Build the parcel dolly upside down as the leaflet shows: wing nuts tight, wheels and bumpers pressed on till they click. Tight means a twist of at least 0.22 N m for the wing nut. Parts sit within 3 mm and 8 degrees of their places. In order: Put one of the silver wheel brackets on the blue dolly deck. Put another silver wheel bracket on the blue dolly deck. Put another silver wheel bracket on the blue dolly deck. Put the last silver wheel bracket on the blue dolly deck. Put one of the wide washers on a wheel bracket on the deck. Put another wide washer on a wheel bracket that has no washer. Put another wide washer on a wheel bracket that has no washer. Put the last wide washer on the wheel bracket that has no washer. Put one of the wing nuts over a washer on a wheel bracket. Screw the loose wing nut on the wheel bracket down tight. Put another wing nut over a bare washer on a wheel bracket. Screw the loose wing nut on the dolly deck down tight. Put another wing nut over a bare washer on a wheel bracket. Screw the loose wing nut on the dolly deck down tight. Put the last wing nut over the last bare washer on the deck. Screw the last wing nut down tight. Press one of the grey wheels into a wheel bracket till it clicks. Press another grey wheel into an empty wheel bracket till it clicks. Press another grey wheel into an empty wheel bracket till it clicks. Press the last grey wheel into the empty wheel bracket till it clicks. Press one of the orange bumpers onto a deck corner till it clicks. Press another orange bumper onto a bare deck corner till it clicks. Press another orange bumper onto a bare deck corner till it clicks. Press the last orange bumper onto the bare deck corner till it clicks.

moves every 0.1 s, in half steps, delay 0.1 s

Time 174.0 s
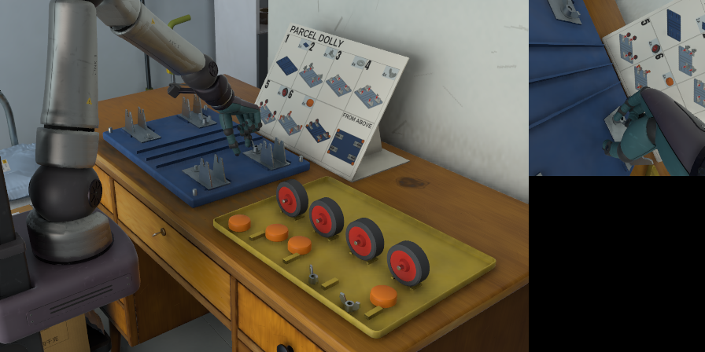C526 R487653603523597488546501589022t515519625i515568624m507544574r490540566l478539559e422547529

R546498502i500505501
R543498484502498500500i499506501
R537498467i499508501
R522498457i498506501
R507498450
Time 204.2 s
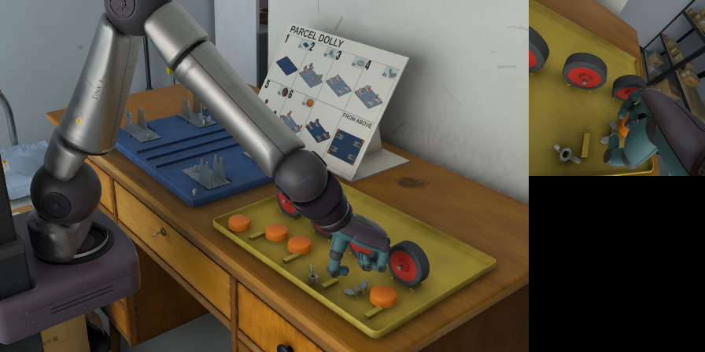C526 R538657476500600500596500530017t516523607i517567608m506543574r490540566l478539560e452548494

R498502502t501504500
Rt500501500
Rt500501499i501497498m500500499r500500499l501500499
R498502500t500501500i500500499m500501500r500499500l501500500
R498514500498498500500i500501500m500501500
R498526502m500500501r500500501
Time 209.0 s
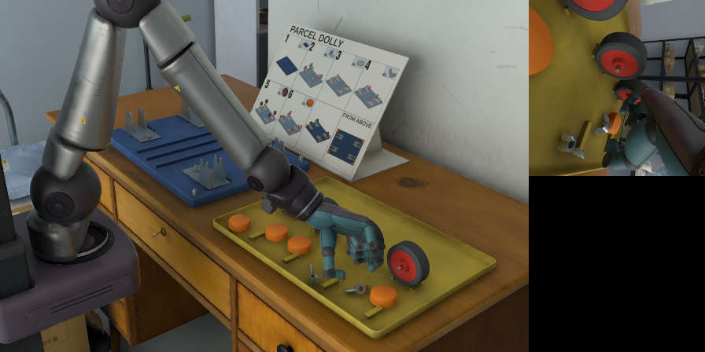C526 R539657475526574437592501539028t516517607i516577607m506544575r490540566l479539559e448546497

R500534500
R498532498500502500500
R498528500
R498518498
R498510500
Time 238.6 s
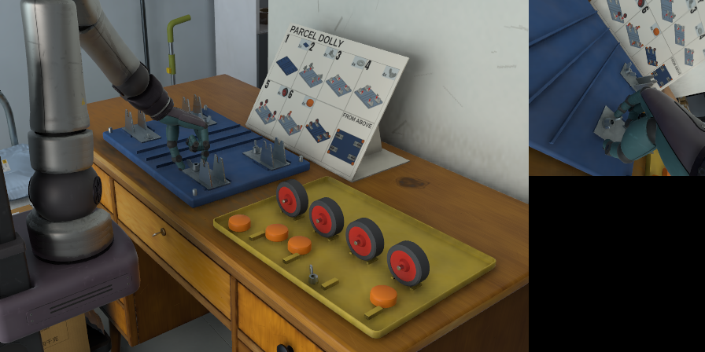C526 R459653579514597479582500557026t515520624i516577625m506544574r490540566l479539560e415541510

R468500467i499498500
R460500484i500496500
R456500498i500494500
R459500517i501493500
R468500530500498500500i501491500
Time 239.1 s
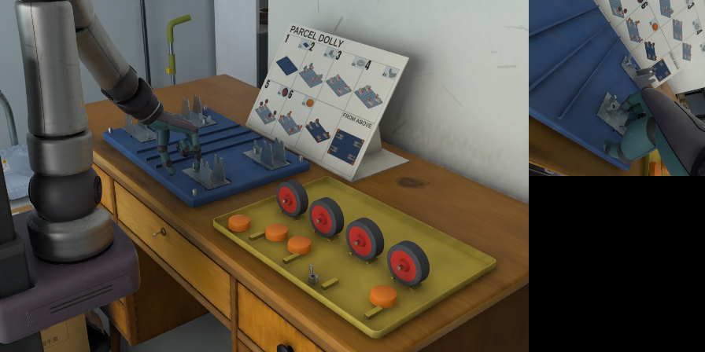C526 R454653574515597479582500557028t515519624i514581626m506544574r490540566l479539560e415540504

R482500540i502490499
R496500546i502491499
R510500544i502492499
R528500534i501498500
R540500518
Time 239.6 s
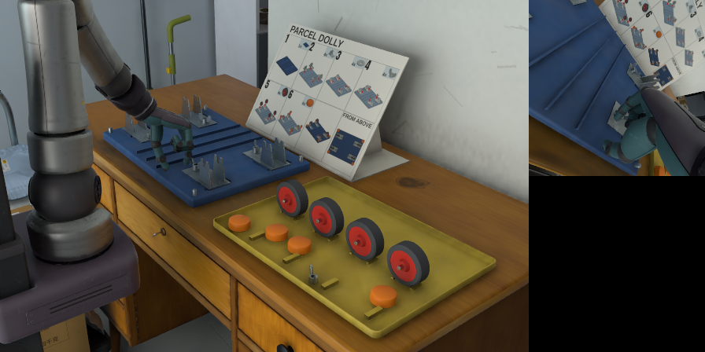C526 R451653581515597479582500558022t515519624i515569624m506543574r490540566l479539560e415541510

R544500502502498500500i500504501
R541500483i500505501
R534500472i499507501
R522500475i499507501
R513500482i498508501
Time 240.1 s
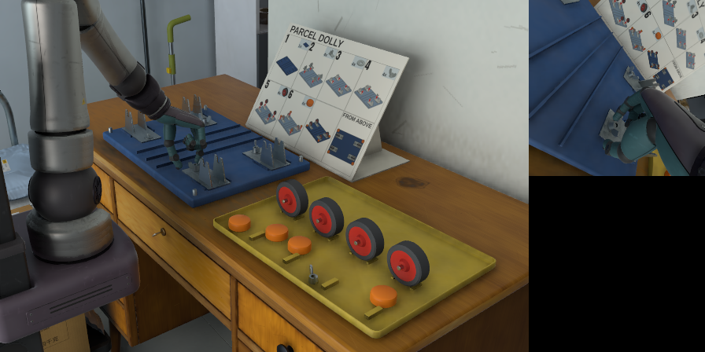C526 R458653582515597480581500559022t515520624i517569625m506544574r490540566l479539560e415541511

hold
hold
hold
Ri499500500
Rt500505500
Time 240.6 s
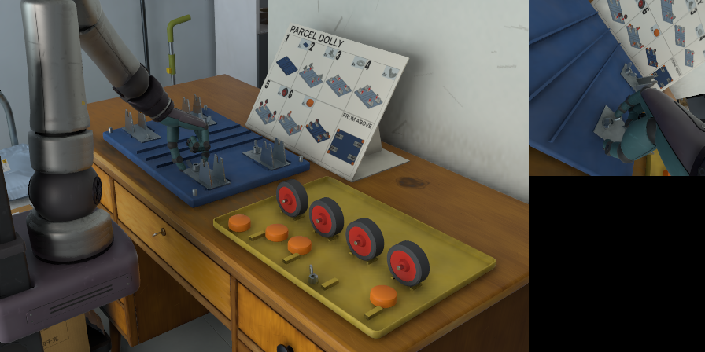C526 R459653580515597480581500559026t515520624i515577626m506544574r490540566l479539560e416541510

R502500500500504500500i500499499
R504500503500506500500
R505500507500508500500t500504500i500499500
R505500507500508500500i500501500
R505500509500508500500t500503500
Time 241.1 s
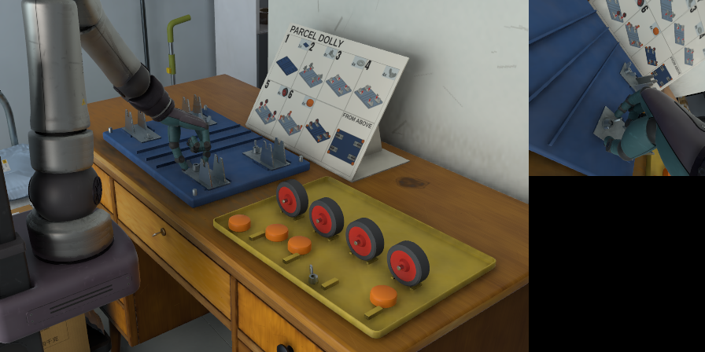C526 R460653580515597479582500557020t515525624i515576625m506544574r490540566l479539560e416541511

R505500509500512500500t500502499i500495499
R503500506500522500500t500501500i500496500e492506529
R504500503500536500500
R502498500500546500500t500505499i500496500m500500499r500500499l500500499
R502498500500550500500t500501500m501500500r500501500l501500500
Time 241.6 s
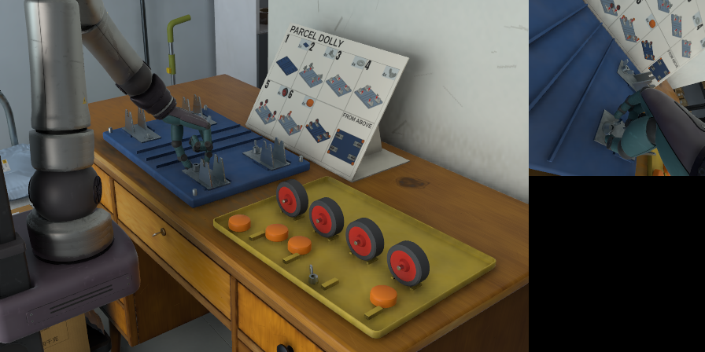C526 R461654582512597477589500546016t515528624i515573625m506544574r490540566l479539560e415542516

R502498500500552500500t500498500i499496500m500500501
R502498500500552500500m500500501r500500501
R502500500500554500500i500496500
R502500498498554500500i500495500
R502500498498554500500t502505499i501495499m500500499r500500499
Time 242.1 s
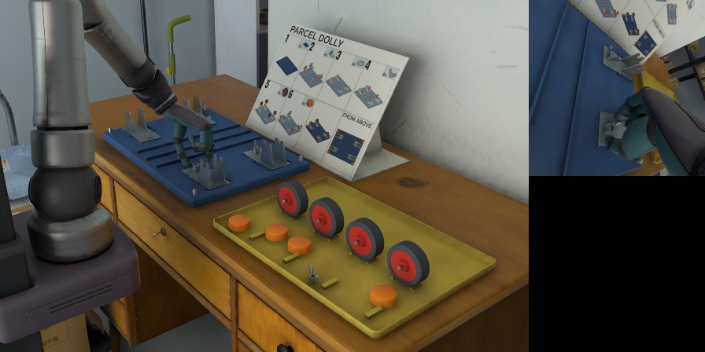C526 R461654582503597475599500513015t514526624i515570625m506543574r490540566l479539560e414545524

R502498498500552500500t502511498i501491498m500500497r500500497l500500498
R502498498500552500500t502513497i501489497l500500497
R503498496500552500500t502509498i501493498m500500497r500500497
R503498496500554500500t502509498i501494498m500500497r500500497l501500497
R503498496500554500500t502509498i501493498m500500497r500500497
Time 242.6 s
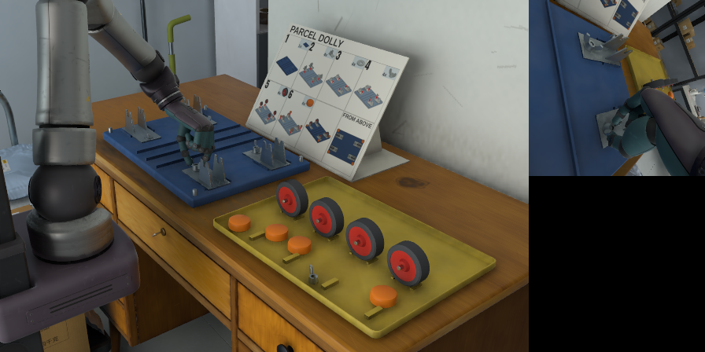C526 R461654582494597475597500477004t514533623i516561624m506543571r490540563l479539557e414548533

R502500498500554500500t502507498i500495499m500500497r500500497l500500498
R502500498500552502500t502504499i500497499m500500497r500500497l500500498
R503500496500552502500t502503500i499498500m500500497l500500498
R503500496500552500500t503502500i499500500m500500497r500501498l500501498
R503500496500554500500t502502500m500501499l500501499
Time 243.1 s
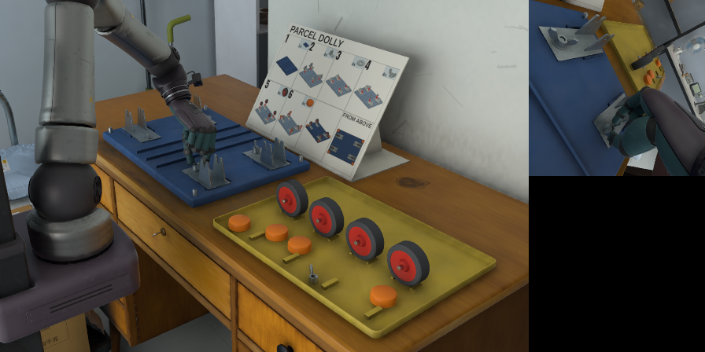C526 R461654582485597479583500444004t513533623i516560624m506543566r491540559l479539553e416552540

R501500496500554500500i500501501m500501501r499502500l500501500
R501500494500554500500t503501500m500500503r499501502l500500502
R501500494500554500500t503500500i499502501m500500504r500500503l500500503
R501500494500554502500t502498500m500500504r500499503
R499500494500554502500t503497500i499502500m500500503r500499503l501499502
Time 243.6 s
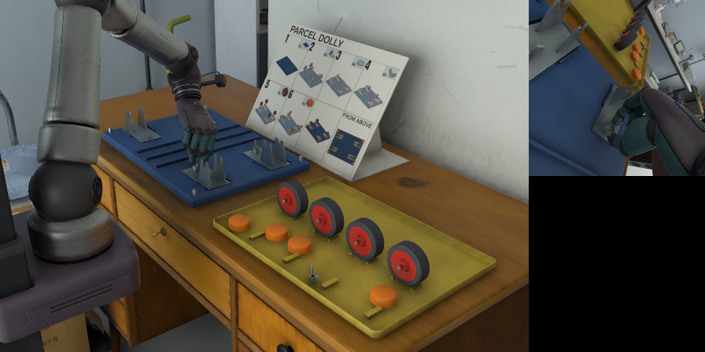C526 R461654582479597485557500418005t513533624i516561625m507544567r490541560l478540554e419555545

R499500496500552502500m500500502l501499502
R499500496500552500500t503499501i499503501m500500502r500500502
R499500496500554500500l500500502
R499500496500554500500m500500502r500500501
R499500496500554502500r500500501
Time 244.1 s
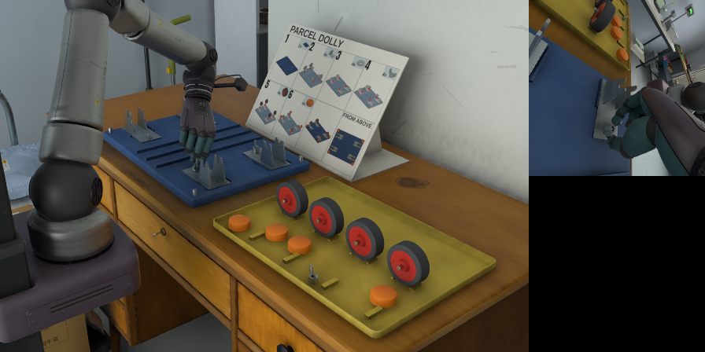C526 R462654582476597493524500403009t511529624i517562625m507544571r490540563l479539557e422558549

R497500495500554502500t505500500
R497500495500554502500r500500501
R497500495502552500500
R496500497502538500500
hold
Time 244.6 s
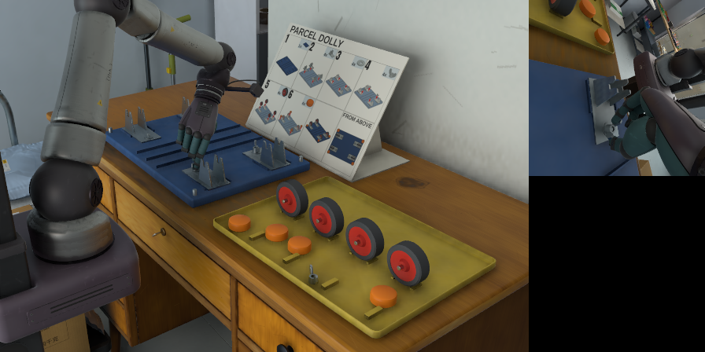C526 R462654582475597502489499401010t508528624i517562625m507544573r490540565l479539558e426560550

R496500499502512502500
hold
hold
hold
R494500501502486500500
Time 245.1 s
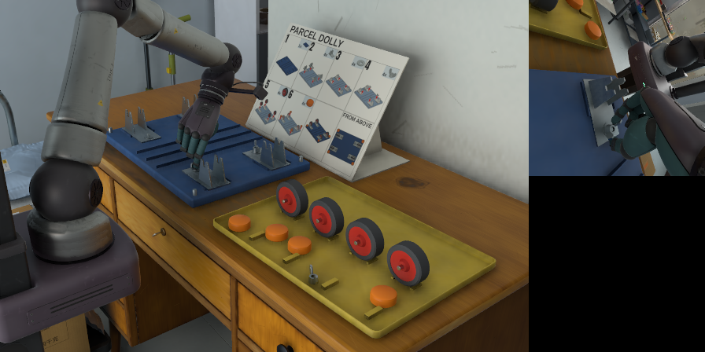C526 R462653582475597505479499402010t507528624i517562625m507544573r490540565l479539558e426560550

R494500503502470500500t508500501i498504501m500500501l500500501
R494498503502456500500t508498501i498507501r500500501
R494498503502452502500t507496500i498508500m500500501
R492494501500450502500i498508500r500500501
R494492501500450500500i498505500
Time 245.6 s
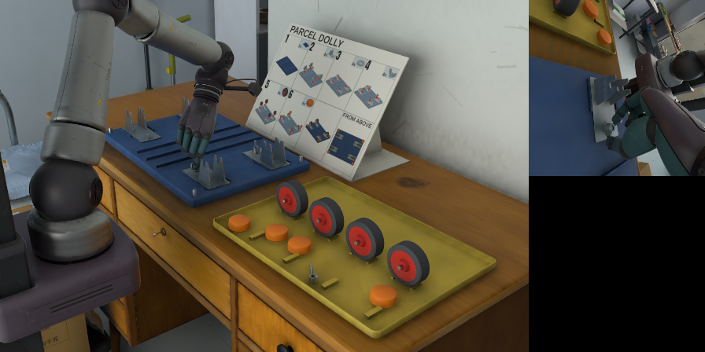C526 R461653582474597500498500400014t513526625i516566625m507544574r490540565l478539559e424559550

R498492502500464500500
hold
Ri500499500
R500498498
hold
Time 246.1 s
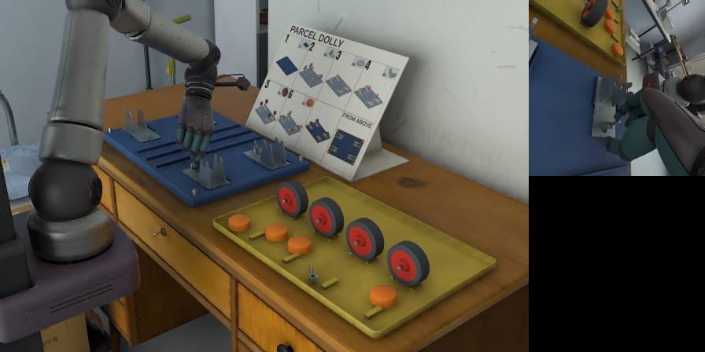C526 R461653583474597494520500402018t515524624i515571625m507544574r490540566l478539559e422558549

hold
R501476496
R505450495500504498500
R516424488500516498500
R531416482500528500500t500504500i500495500
R544426476502538500500
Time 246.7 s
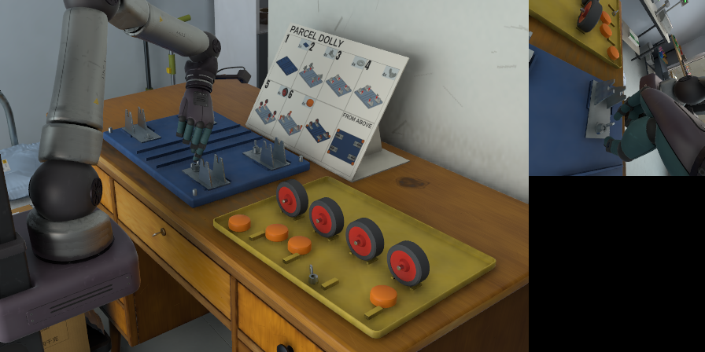C526 R461647582475597495518500402018t515524624i515570625m507544574r490540566l478539559e422556547

R550446472502544500500i500495500
R552466471500548500500t499503500i500497500
R555480469500550500500t500502500i501496499
R555490463500550500500t501514496i502485495m500500498r500500498l501500499
R557496455500552500500t501504499i501495499m499500500r500499500l501500500
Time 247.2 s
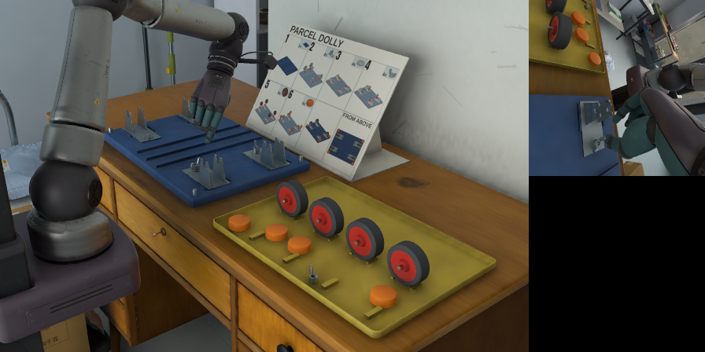C526 R471636578475597503489500401010t515529624i515563625m507544574r490540566l478539559e427555544

R556498445502550500500t501511497i502490497m500500498r500500498l500500498
R557498433502550500500t499498501i499504501m500500501r500500501l500500501
R559498419502550500500t499493502i498509502m500500502
R563498406500550500500i498510503m500500502
R565500390500550500500
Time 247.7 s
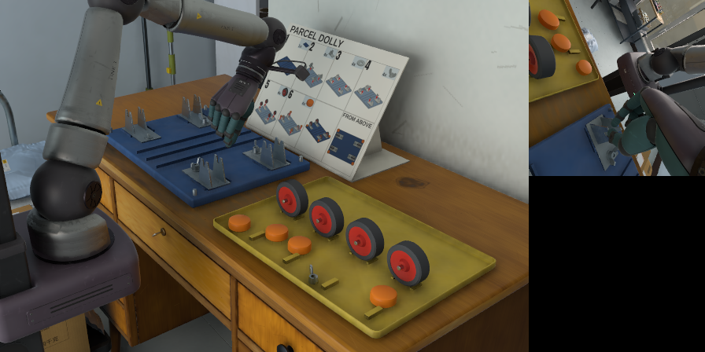C526 R482636567477597512456501410001t515535623i516558624m506544574r490540566l479539559e434556542

R565500380500550500500
R564500369500548500500
R560498367500546500500
R559498365500542500500
R557500362500540500500
